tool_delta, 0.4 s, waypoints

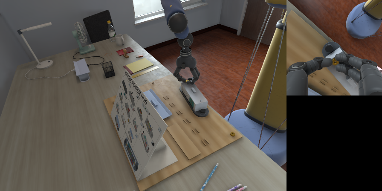R 181 628 817, 6 100 -2, 88 -6 -46, 6, tips 0 -16 158, 15 11 159, -15 14 160. Camera 707, -9 65 76, 99 13 0

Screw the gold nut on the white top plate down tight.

R501501500499495592494t500504498i500498499m500497499
